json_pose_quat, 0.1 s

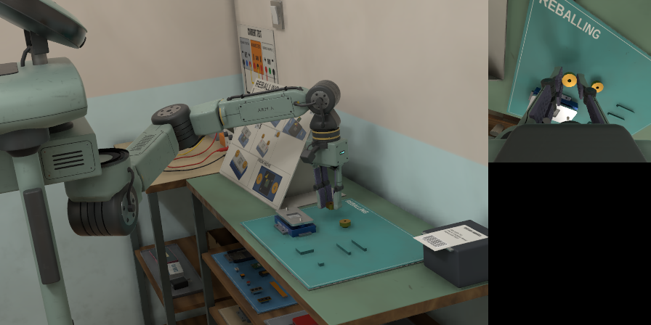R 753 100 51, 0 0 -100, 47 -88 0, 24. Camera 111 -1446 638, 26 92 -27, 95 -30 -11
{"arm": {"position": [0.753, 0.100, 0.051], "rotation": [0.002, -0.970, -0.245, 0.001], "gripper": 0.024}}

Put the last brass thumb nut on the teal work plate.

{"arm": {"position": [0.755, 0.099, 0.039], "rotation": [0.002, -0.973, -0.232, -0.001], "gripper": 0.021}}
